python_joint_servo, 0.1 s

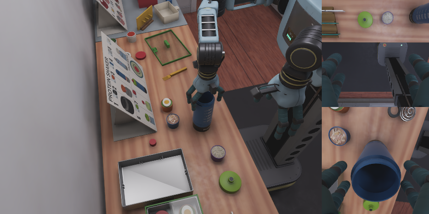R joints 89 7 -88 81 -91 92 64, 461 44 178, 0 0 -100, -99 -17 0, 87, tips 19 -52 131, 19 52 131, -19 51 131, -19 -52 131. L joints 155 66 -127 123 -57 98 -39, 350 258 341, 0 0 -100, 0 -100 0, 104, tips 19 60 131, 19 -60 131, -19 -60 131, -19 60 131. Torso joints 758. Base. Camera 679 557 877, -6 -60 -80, -98 20 -8
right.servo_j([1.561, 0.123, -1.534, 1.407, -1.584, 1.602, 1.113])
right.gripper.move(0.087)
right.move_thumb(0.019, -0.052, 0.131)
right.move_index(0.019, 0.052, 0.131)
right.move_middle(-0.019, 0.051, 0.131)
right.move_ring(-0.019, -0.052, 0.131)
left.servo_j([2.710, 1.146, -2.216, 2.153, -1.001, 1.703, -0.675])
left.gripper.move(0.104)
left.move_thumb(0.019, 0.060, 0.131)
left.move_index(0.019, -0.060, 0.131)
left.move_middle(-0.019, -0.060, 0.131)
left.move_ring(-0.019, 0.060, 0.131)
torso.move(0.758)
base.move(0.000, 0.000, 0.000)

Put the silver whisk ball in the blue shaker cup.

right.servo_j([1.608, 0.125, -1.496, 1.401, -1.545, 1.652, 1.108])
right.move_thumb(0.018, -0.052, 0.131)
right.move_middle(-0.019, 0.052, 0.131)
left.servo_j([2.606, 1.072, -2.144, 2.169, -1.000, 1.630, -0.606])
left.gripper.move(0.084)
left.move_thumb(0.019, 0.049, 0.131)
left.move_index(0.019, -0.049, 0.131)
left.move_middle(-0.019, -0.049, 0.131)
left.move_ring(-0.019, 0.049, 0.131)
